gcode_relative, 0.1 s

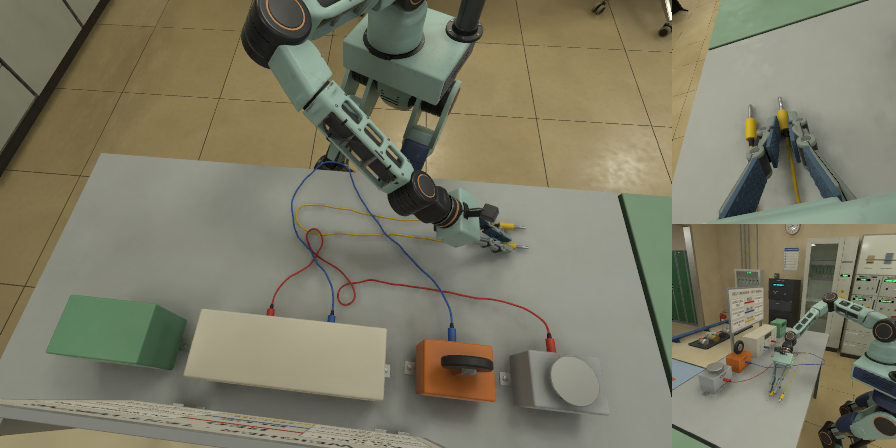R 323 443 22, -35 71 -61, 90 44 0, 13. Camera 769 321 754, -36 -26 -90, -54 84 -3

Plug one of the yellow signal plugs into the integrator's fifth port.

G91 G1 X2.7 Y-4.4 Z14.0 A0.1 B-0.1 C-1.0 S0.4
